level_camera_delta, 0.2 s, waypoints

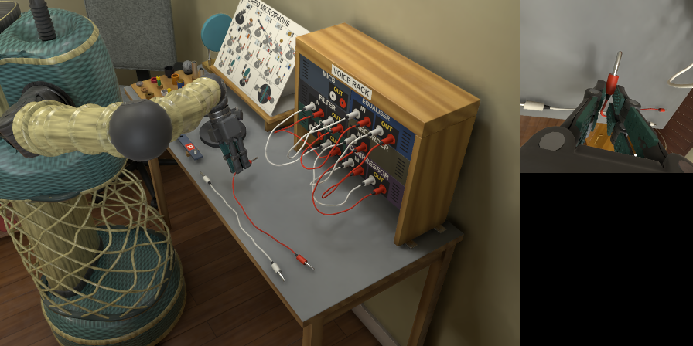R -84 939 1150, 31 90 -32, 60 -44 -66, 13. Camera 1827, -2 65 76, 100 3 0

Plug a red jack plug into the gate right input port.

R517500508478520484487
